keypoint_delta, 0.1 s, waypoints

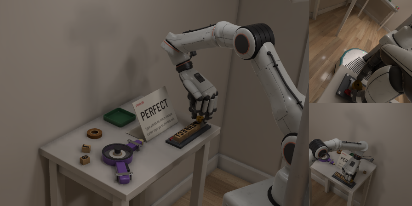R 232 941 1717, -1 100 0, 79 0 -61, 14, tips 21 41 177, 23 89 178, 10 64 99, -14 59 88, -31 57 80. Camera 993, 3 46 89, 100 -6 0

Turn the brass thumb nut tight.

R501500501503500494494500502t481506499i517494499m500500499r500500499l500500500
